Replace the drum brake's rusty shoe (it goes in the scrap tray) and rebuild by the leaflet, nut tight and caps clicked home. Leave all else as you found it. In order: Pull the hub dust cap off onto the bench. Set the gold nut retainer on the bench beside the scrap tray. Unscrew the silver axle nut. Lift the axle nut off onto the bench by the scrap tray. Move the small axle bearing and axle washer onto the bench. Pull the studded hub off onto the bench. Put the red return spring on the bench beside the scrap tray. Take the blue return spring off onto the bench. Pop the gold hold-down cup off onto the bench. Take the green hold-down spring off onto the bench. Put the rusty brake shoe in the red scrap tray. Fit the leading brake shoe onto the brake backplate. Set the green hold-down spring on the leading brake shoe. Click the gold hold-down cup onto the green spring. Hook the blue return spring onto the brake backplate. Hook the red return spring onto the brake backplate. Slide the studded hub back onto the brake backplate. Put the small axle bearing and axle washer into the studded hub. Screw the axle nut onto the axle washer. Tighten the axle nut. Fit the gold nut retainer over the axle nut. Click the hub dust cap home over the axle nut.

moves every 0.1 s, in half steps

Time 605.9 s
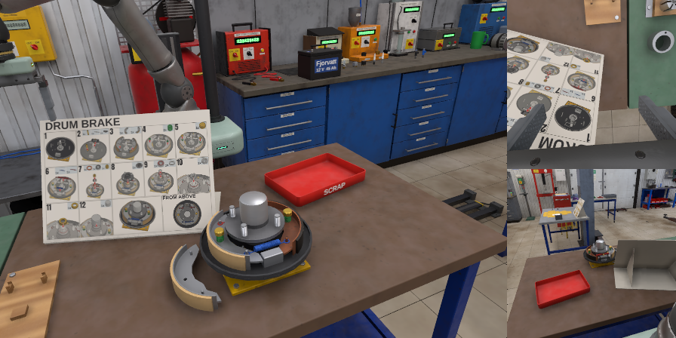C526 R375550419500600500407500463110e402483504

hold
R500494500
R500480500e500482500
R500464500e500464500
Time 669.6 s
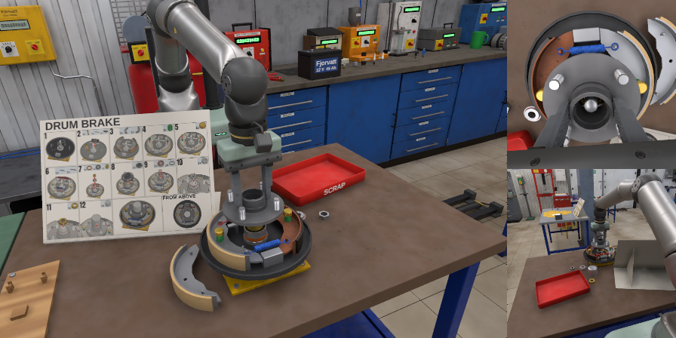C526 R496585390500600500407500463050e451503464

R501428503
R505438504
R512450507
R534470519
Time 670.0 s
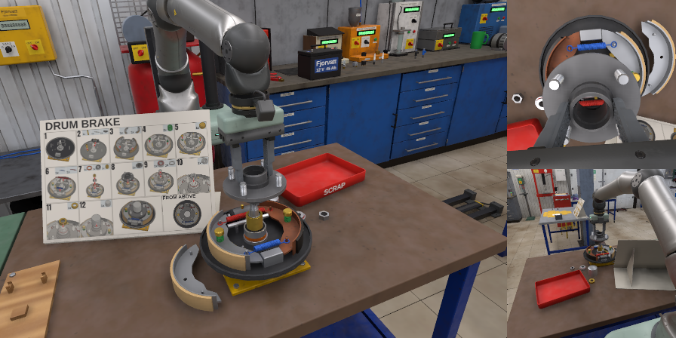C526 R498574391500600500407500463050e452499467

R554490533
R573508544
R584518549e536506507
R587528552e540510506
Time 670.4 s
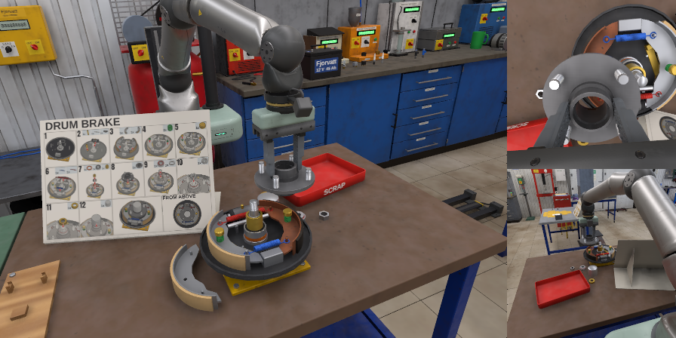C526 R515578401500600500407500463050e459498469

R586532551
R586534551
R586536549
R584538549
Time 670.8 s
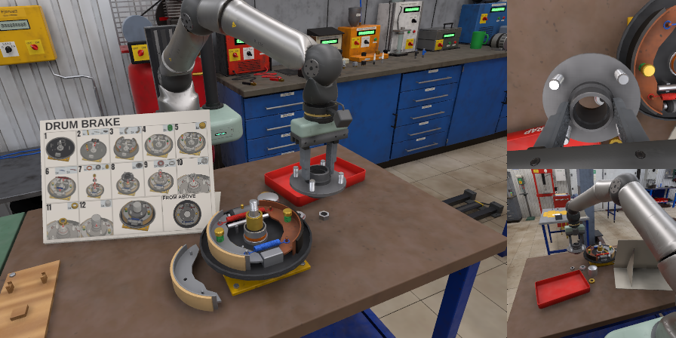C526 R535587412500600500407500463050e470503472

R582538548
R580542549
R580544549
R581546547
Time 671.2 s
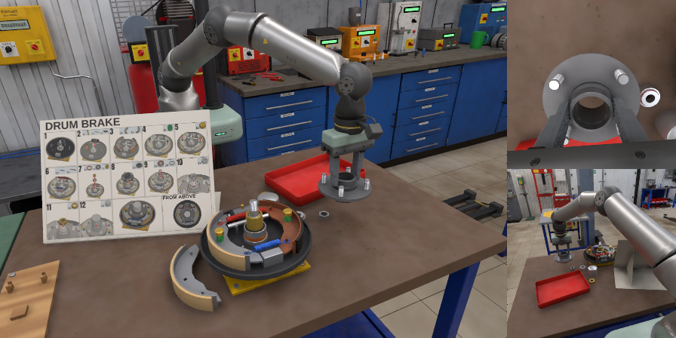C526 R553598422500600500407500463050e483511474

R576546543
R560542535
R543536527
R522528515
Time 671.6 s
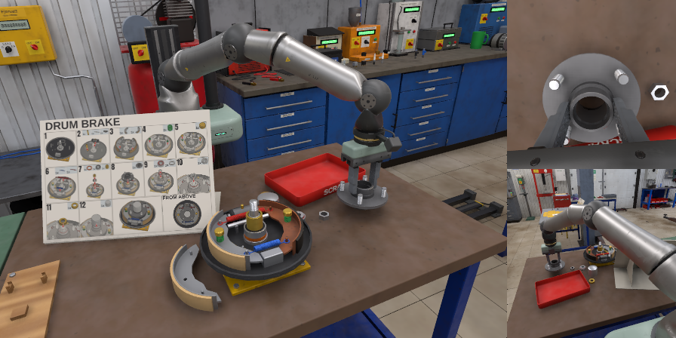C526 R565609430500600500407500463050e493522478

R509520505
R500508500
R498506499500500500516
hold
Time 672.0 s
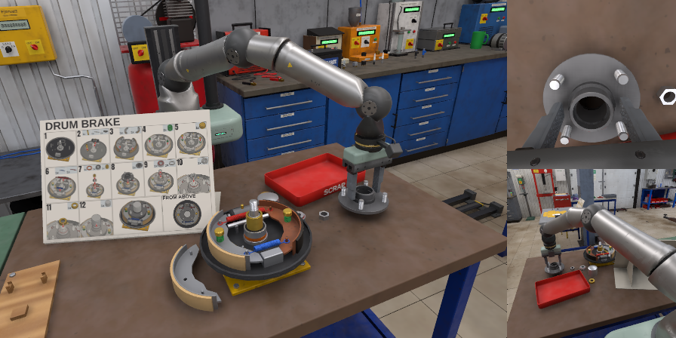C526 R566612430500600500407500463066e494525478

R497502501
hold
hold
hold
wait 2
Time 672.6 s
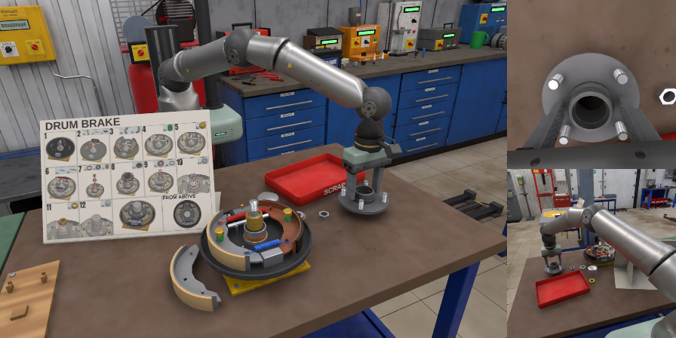C526 R566612430500600500407500463066e494525478

R499502502
hold
hold
hold
R500488500
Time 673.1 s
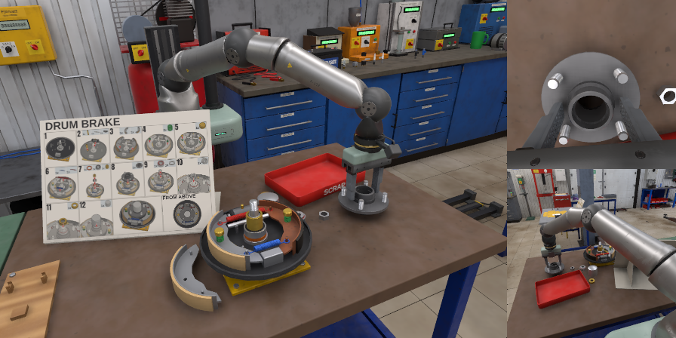C526 R565612430500600500407500463066e494525478

R500472500500502500500
R494450498500510500500
R485434494500522500500
R463426486500532500500e465444496
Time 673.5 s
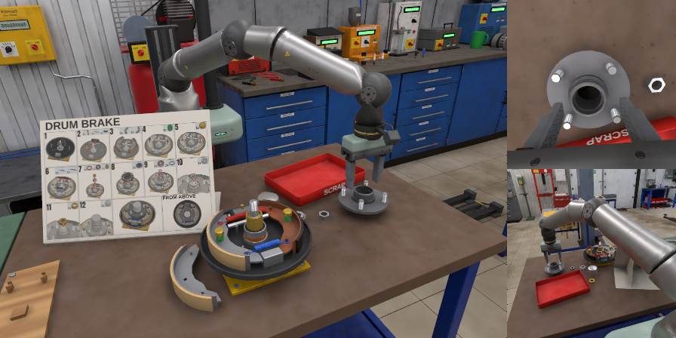C526 R564602429500600500404500471066e492518479

R438430477500540500460
R419446470502544501460
R410460466502544501461
R406474465500544500500
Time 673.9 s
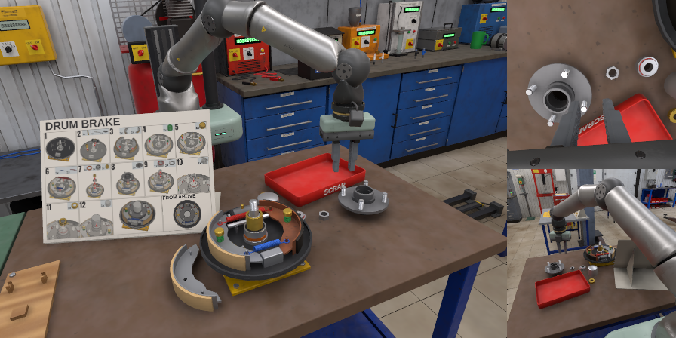C526 R547590423500600500400500503021e480504477

R403484464500546500500
R401492463500544500500
R401498461502544501500
R401502463502544501500
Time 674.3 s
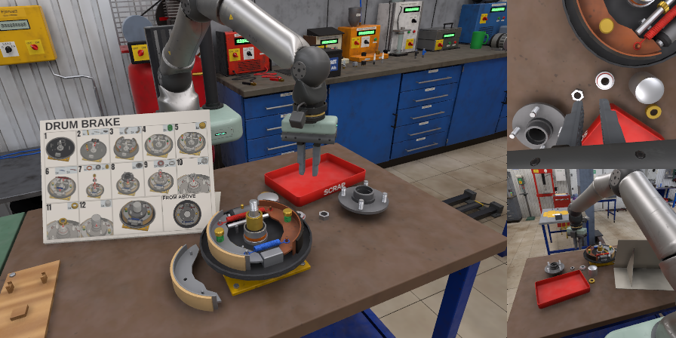C526 R525587415500600500407500537018e469495477

R403506464500544500500
R401510463500544500500
R401514463500544500500
R403518464500544500500
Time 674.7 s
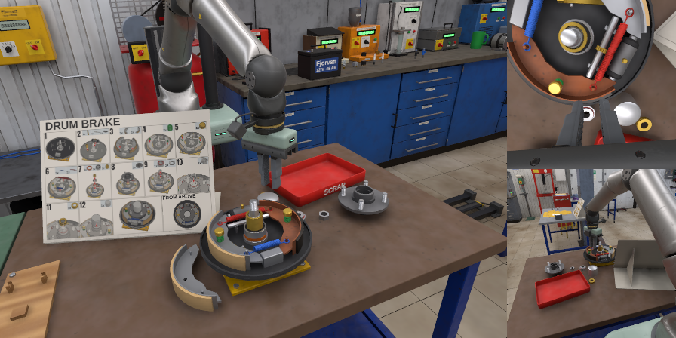C526 R503590407501600500425500566018e460491475

R406520465499544502500e463502484
R416524469501544503500
R433526475500542500500
R455524483500536500500
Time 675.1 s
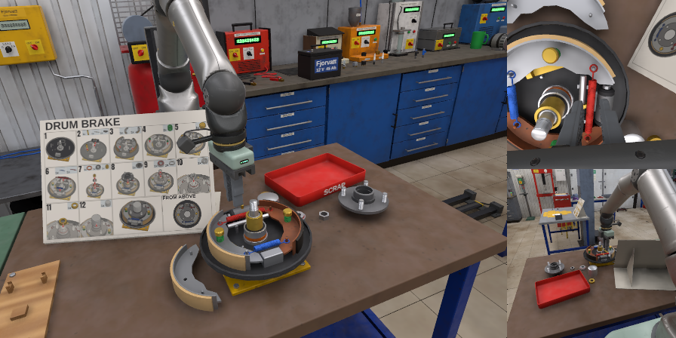C526 R485595400500600500452500588018e453492472

R474520490500526500500
R489512494500514500500
hold
hold
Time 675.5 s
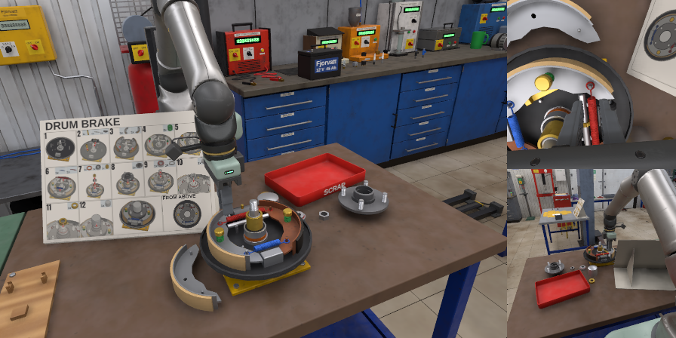C526 R481598398500600501463500593018e453494471

hold
hold
R500508500497500501500
R500516500
R500526500
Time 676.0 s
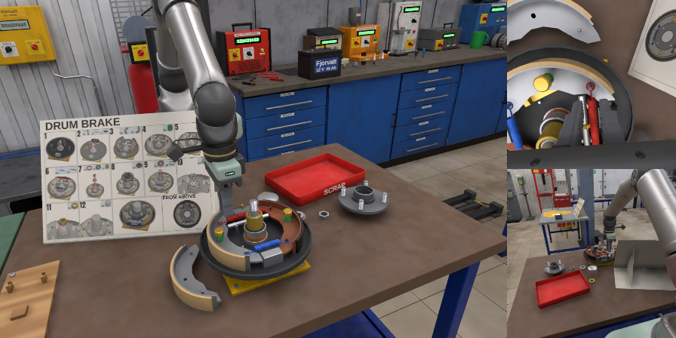C526 R482599398500600499463501593018e454494471

R498530499
R500522500
R500508500
R500502500
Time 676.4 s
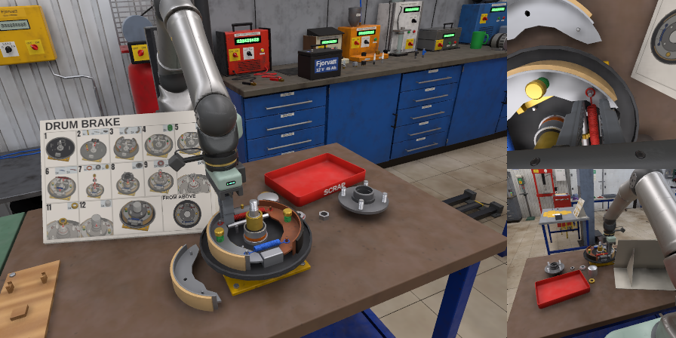C526 R481604398500600499463501593018e454496470

R500500500500500500482
R500500500
hold
hold
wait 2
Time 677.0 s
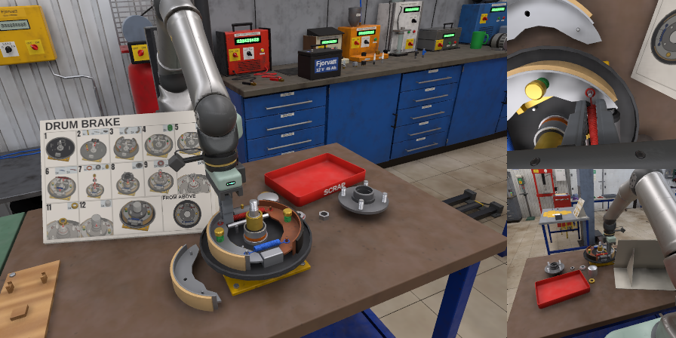C526 R481604398500600499463501593011e454496469

R500488500
R501474503
R512466513500498500500
R524466528500496500500
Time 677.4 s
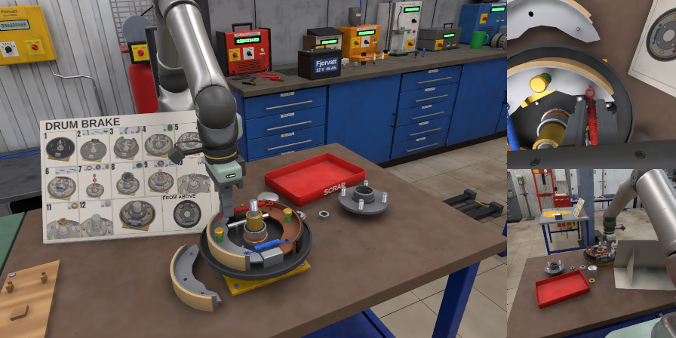C526 R482599399500600499463501593011e454493472

R539472551500494500500
R549478569
R550486583502496501500
R545494591502496501500
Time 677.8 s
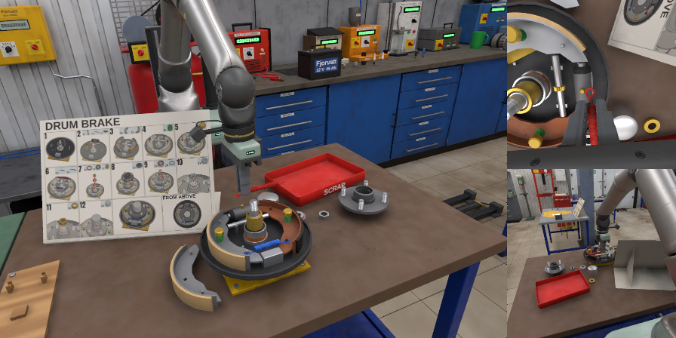C526 R492594414500600499459501591011e458485481

R538502598500496500500
R533506600500496500500
R525510599502494501500
R518514601e502472539
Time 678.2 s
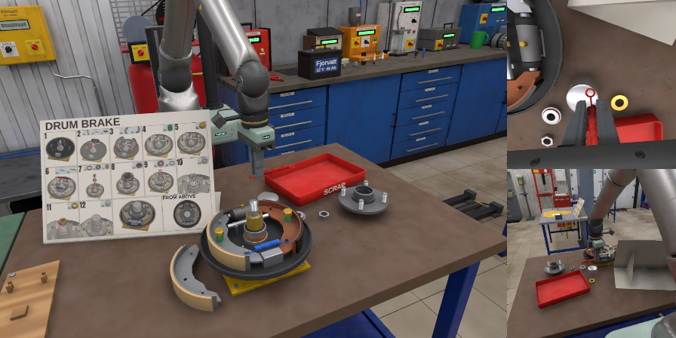C526 R499596436500600499456501590011e461477492

R511520602500496500500
R505524602500494500500
R497530599
R490538595502496501500
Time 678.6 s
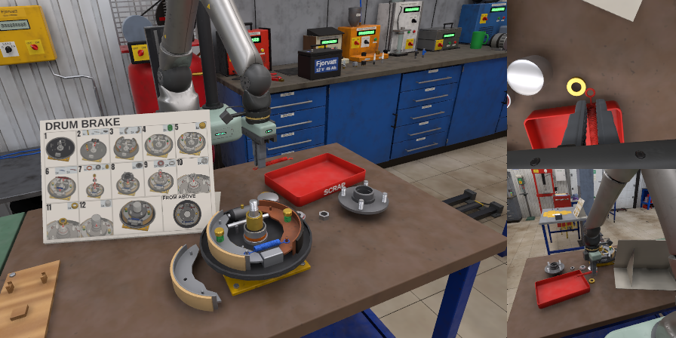C526 R501601458500600499453501588011e462472500

R484546588502494501500
R481554580
R481560561500496500500
R487560540500496500500
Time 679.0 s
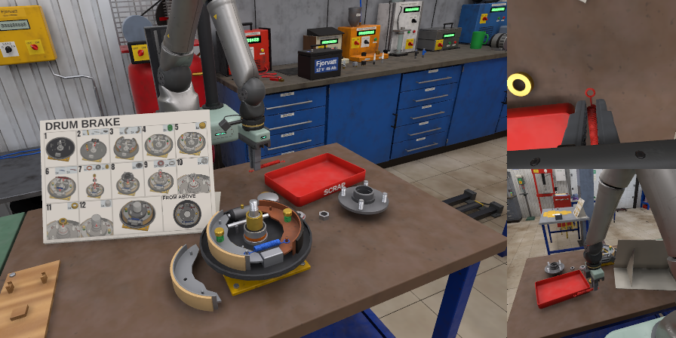C526 R497613475499600499450500587011e467473503

R493548519
R498532506
R499518502
R500508500500498500513
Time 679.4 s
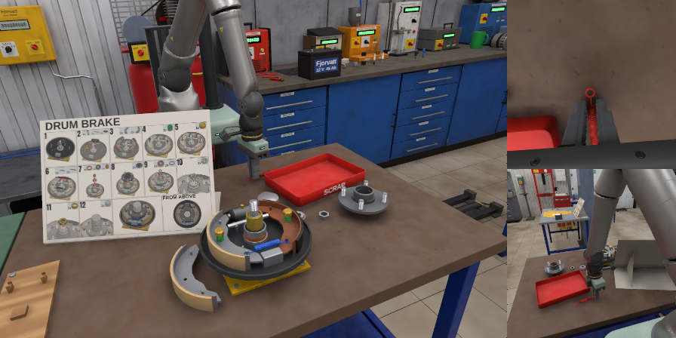C526 R496621478499600500449500586011e472478499

hold
hold
hold
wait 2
R500488500
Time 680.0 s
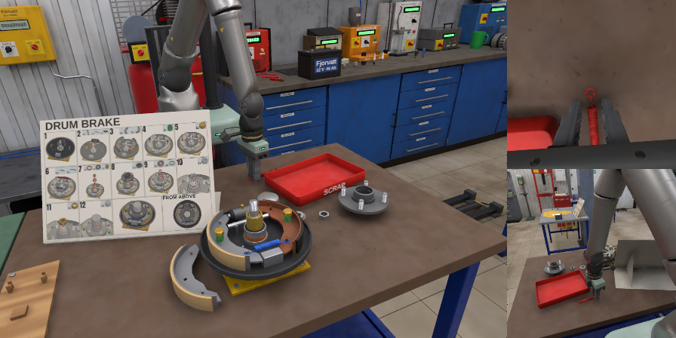C526 R496621478499600500449500586024e473478499

R501476498
R501466485498502499500
R502460467499504497494
R503452446499504497500
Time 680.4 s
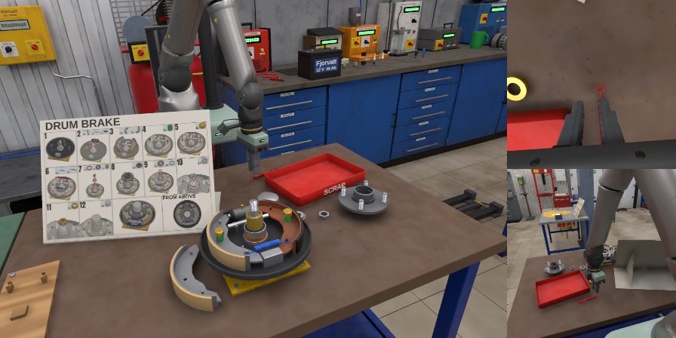C526 R496613473500600499450501587018e468474502

R504444427498504499500e461484496
R505442417498502499500e465490491
R506442410496502499500e470494489
R505446408496504499500
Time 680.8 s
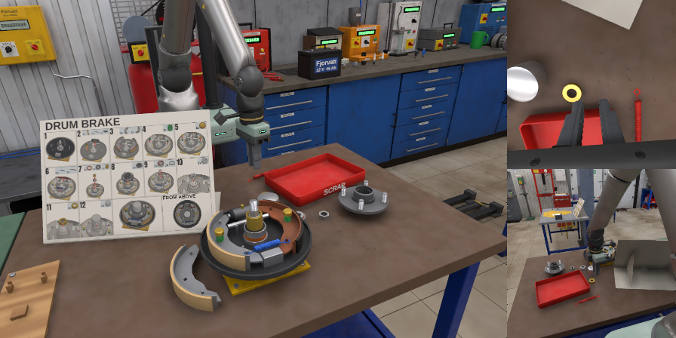C526 R497600454501600497452504588018e460471500

R505448406498504499500
R506450404498504499500
R506452404496504499500
R507454402
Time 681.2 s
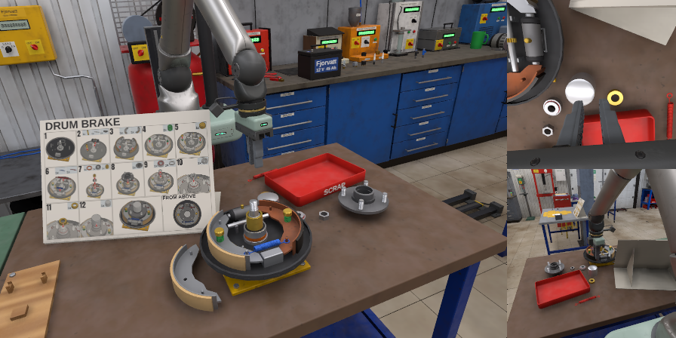C526 R499588433502600495455505589018e457473495

R507458400498502499500
R506462398496504499500
R505466400496504499500
R505472395496504499500
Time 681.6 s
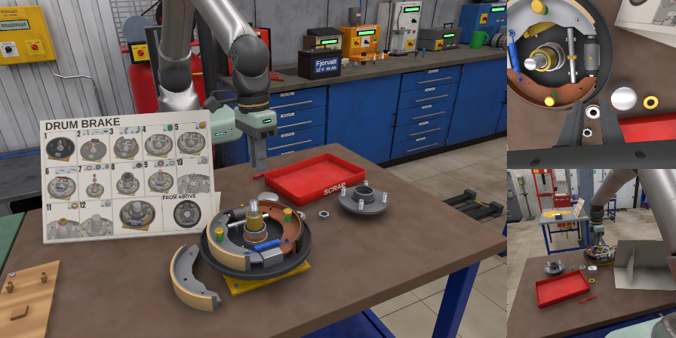C526 R500580410502600493457507590018e458480486

R506480393
R508492394496504499500
R507508396
R507532402496504499500
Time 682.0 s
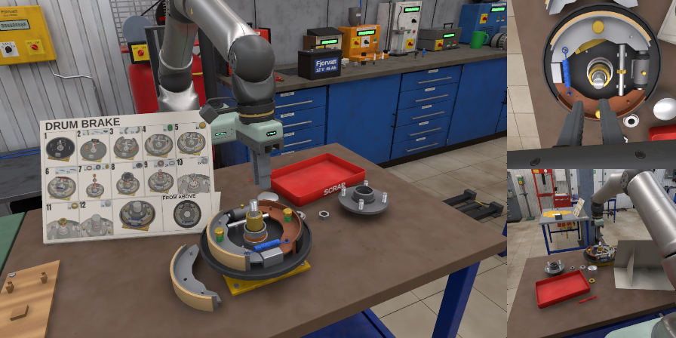C526 R501580387503600492460509591018e462496472

R506554415496504499500
R505568442496502499500
R502570467494502498500
R501554485494504498500
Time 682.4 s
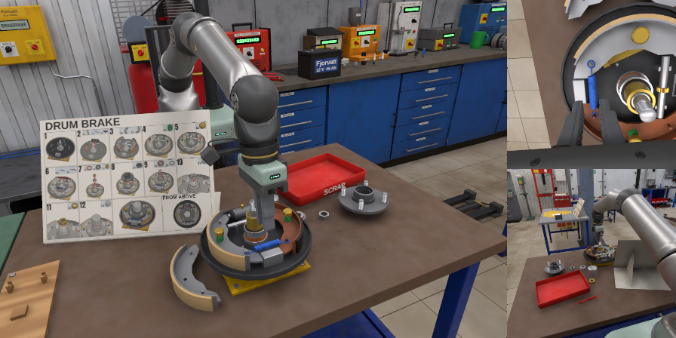C526 R502594376504599489462511592018e464514463

R502536494496504499500
R501518498
R500506500
hold
hold
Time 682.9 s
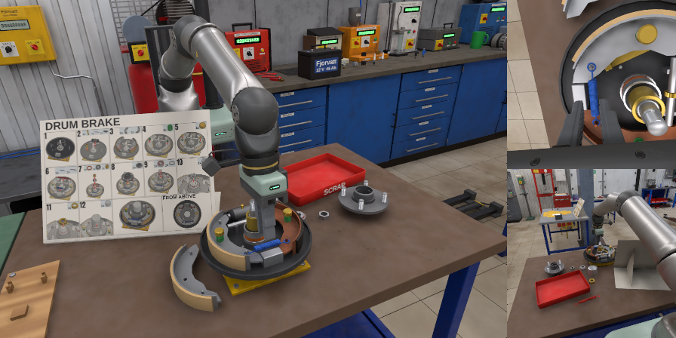C526 R502597375504599488463512592018e465515462

R500508500501500498500
R500516500
R500526500
R500530500
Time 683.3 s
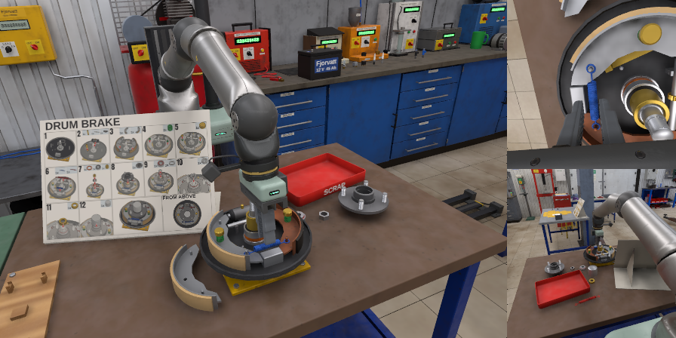C526 R502601375505599488463512592018e465517461

R500524500
R500512500
hold
hold
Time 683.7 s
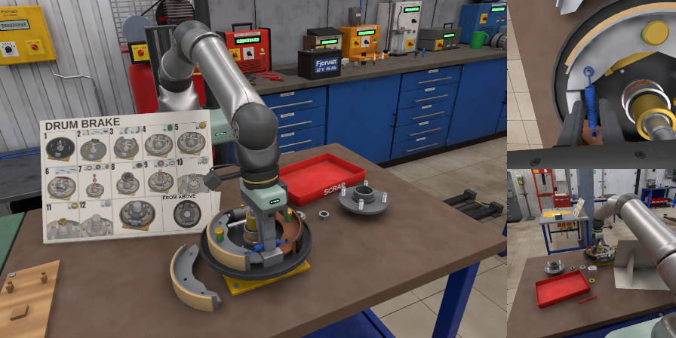C526 R502604375505599488463512592018e465518461

R500500500500500500482
hold
hold
hold
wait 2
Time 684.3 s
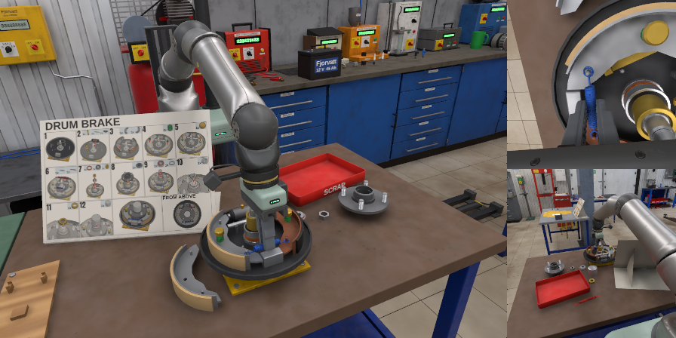C526 R502604375505599488463512592011e465518461

R500486500e492494499
R502474501
R516466508
R536468518
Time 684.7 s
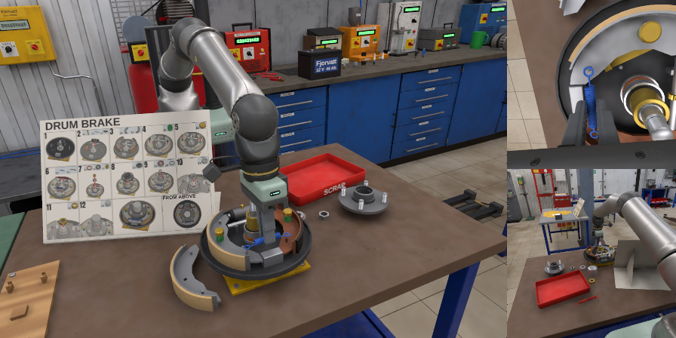C526 R504599376505599488463513592011e464516462

R561472531
R579480540
R590492544
R592504545
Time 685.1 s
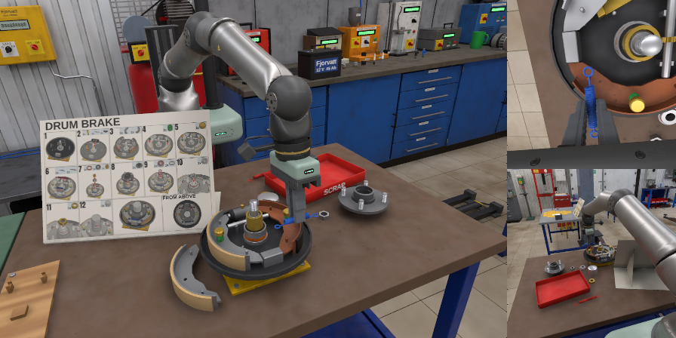C526 R520595384505599488463513592011e473514466

R589522546
R588540544
R576560537
R561574531
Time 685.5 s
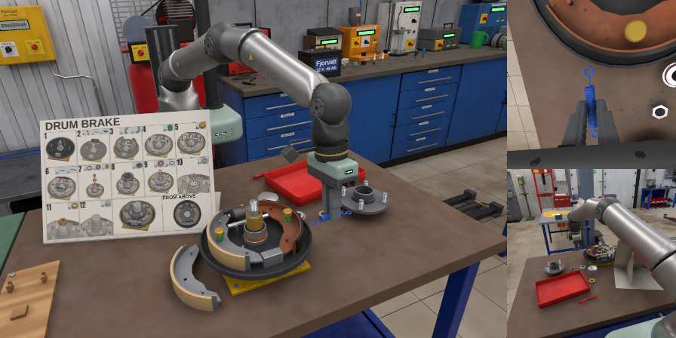C526 R539603394504599489463512592011e484522470

R538578518
R520572510
R507556505
R502536501
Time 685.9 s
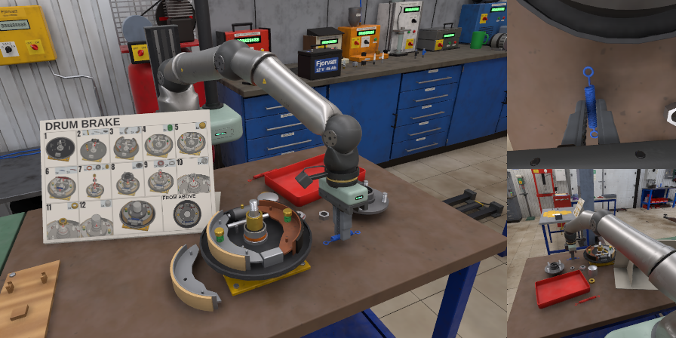C526 R545619397504599489463512592011e488532470

R500518500
R500508500500500500510
R500502500500500500509
hold
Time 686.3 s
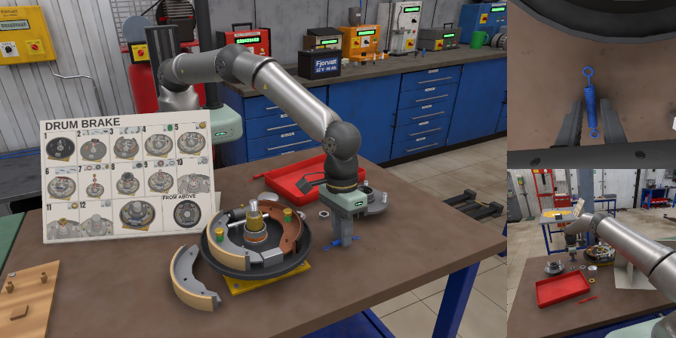C526 R545621397505599488463512592020e488533470

hold
hold
hold
R500488500
R498472499
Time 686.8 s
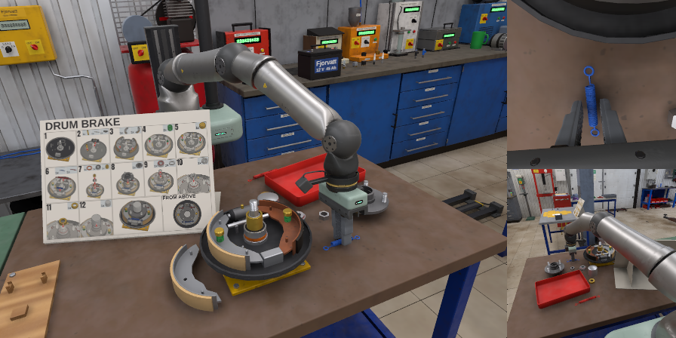C526 R545620397505599488463512592020e488533470

R485454501502500501500
R470444501506500502511
R449434500506500502500
R432430500506500502500
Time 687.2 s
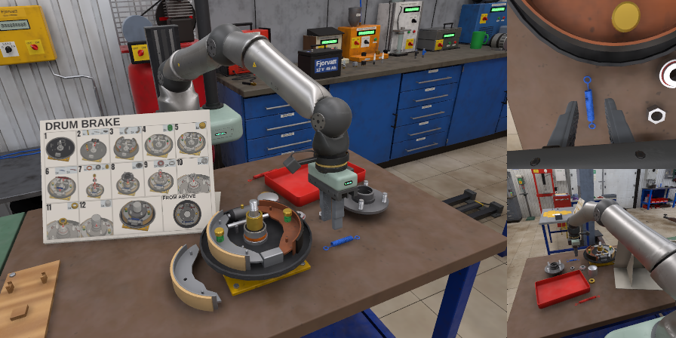C526 R536607397503600491463509592031e484522470

R421428500507500503500e447426499
R421436500507500503500e447436499
R427452501507500503500e455450500
R438466500507500503500
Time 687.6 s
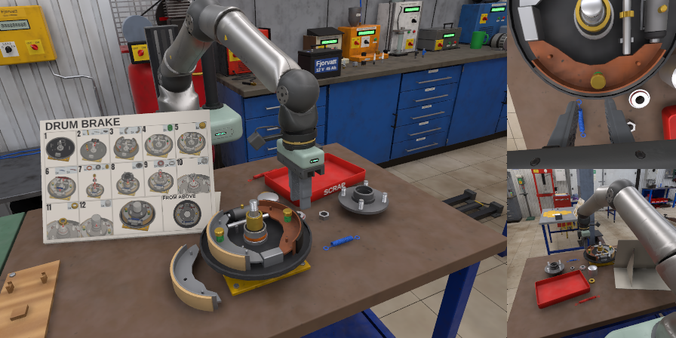C526 R519594397502600496463504593031e473507471

R457488501507500503500
R474504501506500502500
R489508500
hold
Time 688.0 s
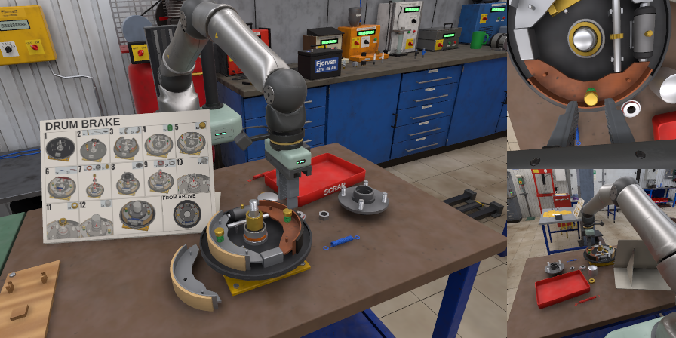C526 R514594397501600500463501593031e470505470

hold
R500500500
hold
R500508500501502503500
R500516500
R500526500
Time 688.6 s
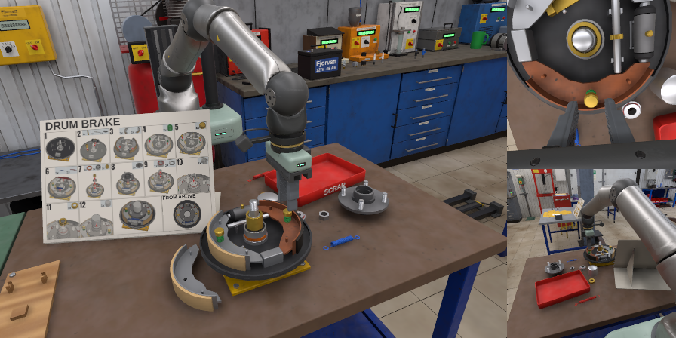C526 R514596397500600500464500593031e470506469

R500530500
R500524500
R500510500
hold
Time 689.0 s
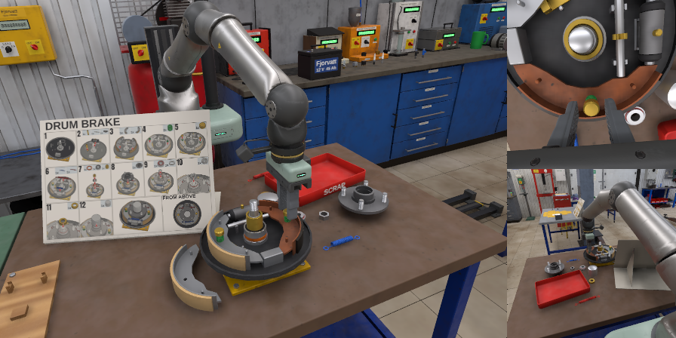C526 R514600397500600500464500593031e471508469

R500500500500500500469
hold
hold
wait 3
R500494500
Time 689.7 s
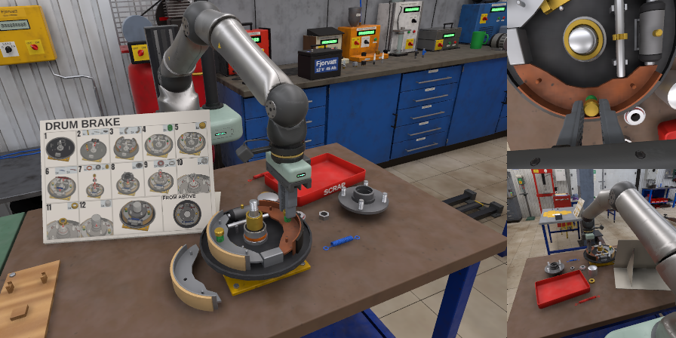C526 R514600397500600500464500593018e471508469

R500486500
R501476503
R507474505
R521488512
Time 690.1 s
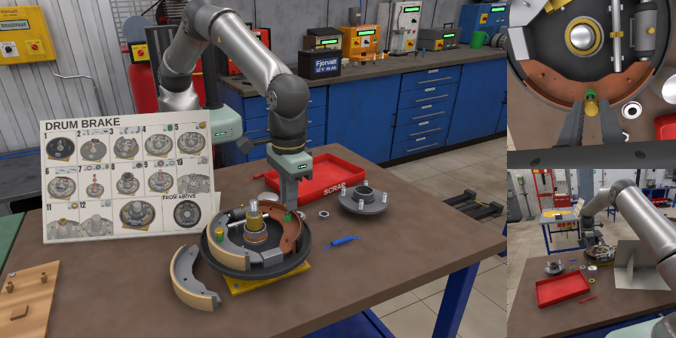C526 R515596397500600500464500593018e471506470

R538500523
R554522533
R561546536
R558566534
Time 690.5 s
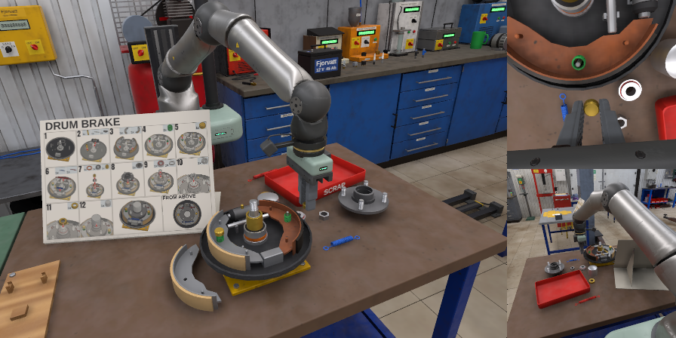C526 R527603405499600500464499593018e477509472

R547576528
R532576518
R517568511
R507548505
